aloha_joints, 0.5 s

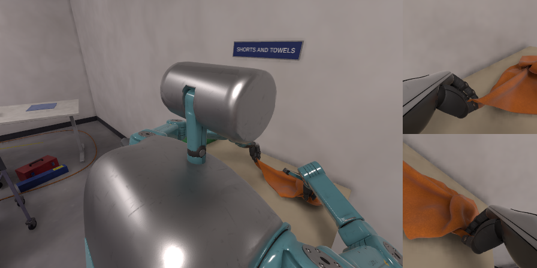R joints 71 19 -65 83 27 -80 63, 636 -97 862, 3 3 -100, 99 -13 3, 0, tips 17 42 122, 19 59 125, 3 57 124. L joints 84 43 -81 90 48 -53 72, 655 186 906, 13 -30 -95, -98 -16 -8, 0, tips 16 -41 123, 25 -54 125, 5 -51 124. Torso joints 254. Base. Camera -110 -242 1438, 60 68 -42, 76 -65 2
[1.472, 0.748, -1.416, 1.576, 0.836, -0.925, 1.265, 0.00, 0.016, -0.041, 0.123, 0.025, -0.054, 0.125, 0.005, -0.051, 0.124, 1.235, 0.338, -1.126, 1.448, 0.477, -1.394, 1.105, 0.00, 0.017, 0.042, 0.122, 0.019, 0.059, 0.125, 0.003, 0.057, 0.124, 0.254, 0.000, 0.000, 0.000]

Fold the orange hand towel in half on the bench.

[1.525, 0.850, -1.427, 1.708, 0.892, -0.956, 1.231, 0.00, 0.018, -0.067, 0.111, 0.019, -0.036, 0.116, 0.005, -0.044, 0.120, 1.247, 0.428, -1.088, 1.617, 0.558, -1.395, 1.035, 0.00, 0.018, 0.063, 0.112, 0.020, 0.040, 0.117, 0.004, 0.049, 0.120, 0.254, 0.000, 0.000, 0.000]
